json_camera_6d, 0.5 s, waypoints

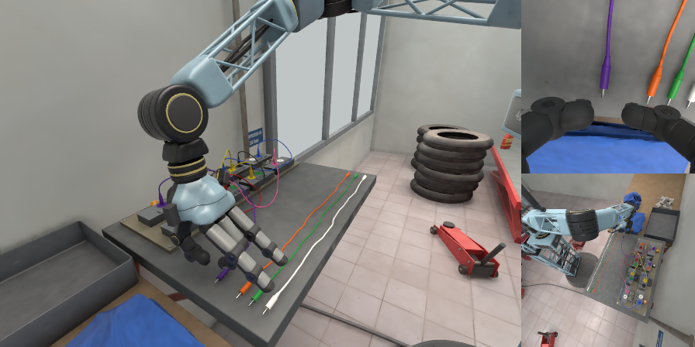R -86 169 462, 17 93 32, 88 0 -47, 23, tips 0 -24 158, 30 123 158, 0 22 160, -30 125 157. Base. Camera 378, -5 -92 -39
{"arm": {"position": [-0.086, 0.169, 0.462], "rotation": [0.440, -0.362, 0.822, 0.882, 0.002, -0.471], "gripper": 0.023, "thumb": [0.000, -0.024, 0.158], "index": [0.030, 0.123, 0.158], "middle": [0.000, 0.022, 0.160], "ring": [-0.030, 0.125, 0.157]}, "base": [0.000, 0.000, 0.000]}

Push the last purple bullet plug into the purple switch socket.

{"arm": {"position": [-0.083, 0.175, 0.466], "rotation": [0.440, -0.364, 0.821, 0.882, 0.001, -0.472], "gripper": 0.022, "thumb": [0.000, -0.023, 0.158], "index": [0.030, 0.125, 0.157], "middle": [0.000, 0.020, 0.160], "ring": [-0.030, 0.124, 0.157]}, "base": [0.000, 0.000, 0.000]}
